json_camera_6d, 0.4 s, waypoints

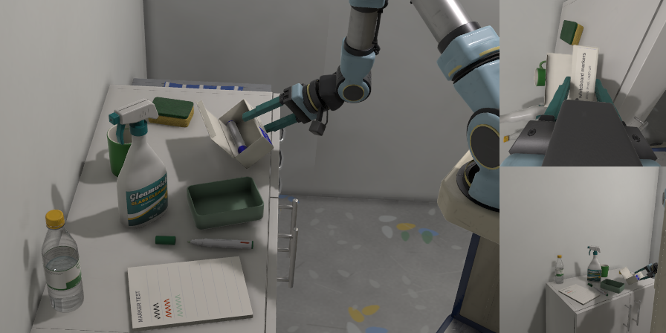R 12 -94 1812, -82 33 46, 57 53 63, 45. Camera 1109, 3 -79 -61
{"arm": {"position": [0.012, -0.094, 1.812], "rotation": [0.038, -0.780, 0.625, 0.567, 0.532, 0.629], "gripper": 0.045}}

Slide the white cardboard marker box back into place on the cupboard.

{"arm": {"position": [0.007, -0.074, 1.803], "rotation": [0.247, -0.711, 0.659, 0.395, 0.694, 0.602], "gripper": 0.043}}
